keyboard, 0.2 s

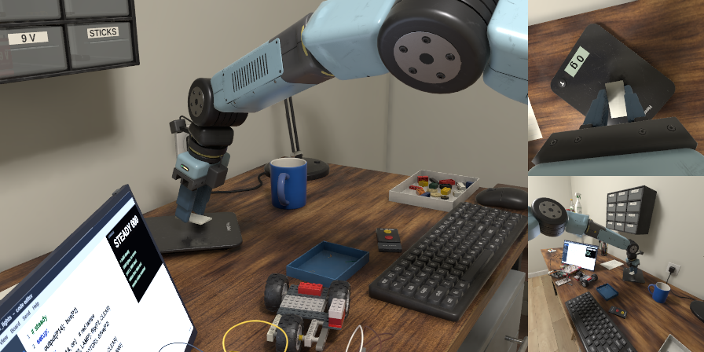R -146 371 1007, -29 93 21, 57 0 82, 31. Camera 1180, -1 29 96, 100 3 0

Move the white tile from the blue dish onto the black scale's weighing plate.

> a6 f4 w4 x4
